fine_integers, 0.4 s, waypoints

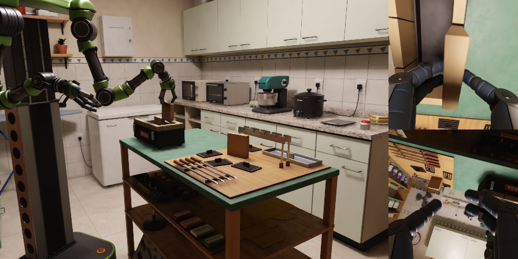R 439 -82 289, 53 59 -60, -84 41 -34, 34, tips 0 -26 146, 12 25 147, -12 25 147. L 431 498 229, -6 1 -100, 50 87 -2, 19, tips 0 18 144, 12 -18 146, -12 -18 146. Base. Camera 1415 -1019 440, -46 86 -20, 88 47 -2
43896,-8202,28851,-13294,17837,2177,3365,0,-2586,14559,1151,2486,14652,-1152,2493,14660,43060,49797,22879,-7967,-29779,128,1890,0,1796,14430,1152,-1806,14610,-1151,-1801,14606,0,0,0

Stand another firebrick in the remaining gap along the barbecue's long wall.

43864,-8238,28859,-13285,17824,2180,3360,0,-2595,14555,1151,2496,14646,-1152,2479,14688,41777,50383,18140,-8343,-31076,-159,406,0,-304,13530,1152,85,13811,-1151,86,13815,15,-12,-1
